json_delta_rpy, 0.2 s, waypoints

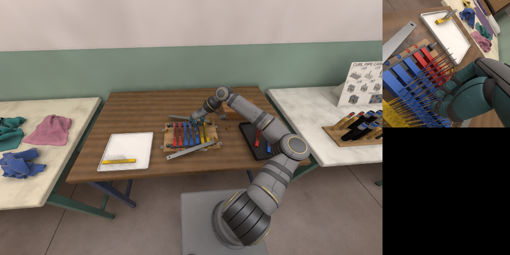R 478 93 104, 6 5 -100, -7 100 4, 4, tips 13 29 104, 17 46 106, 3 46 105. Base. Head -4 50. Camera 17 153 636, 64 -5 -77, -7 -100 0

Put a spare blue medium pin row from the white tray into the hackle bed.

{"arm": {"position": {"x": 0.0, "y": 0.2, "z": -1.4}, "rotation": {"roll": 0.0, "pitch": -0.2, "yaw": -0.4}, "grip": 0.00, "thumb": {"thumb_x": 0.9, "thumb_y": 13.1, "thumb_z": -5.0}, "index": {"index_x": -0.3, "index_y": -8.6, "index_z": -3.2}, "middle": {"middle_x": 0.4, "middle_y": -4.7, "middle_z": -2.1}}, "base": {"forward": 0.0, "left": 0.1, "turn_left": 0.0}, "head": {"pan": -0.1, "tilt": 0.0}}
